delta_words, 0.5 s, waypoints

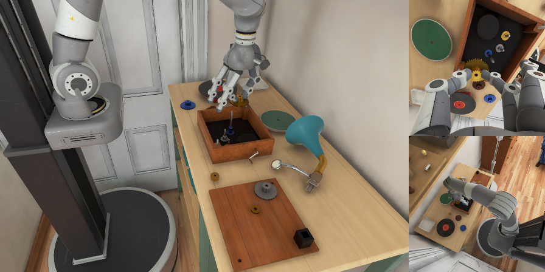R 121 408 739, 1 100 1, -87 1 -50, 16, tips 0 -22 175, 30 100 175, 0 17 178, -30 95 176. Base. Camera 550, 0 62 78, 100 -1 0

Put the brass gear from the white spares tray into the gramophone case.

R left 35 down 20 near 105 cw 15 tipleft 1 close 15t500509497i500500500m500487494r500500500 B500500500
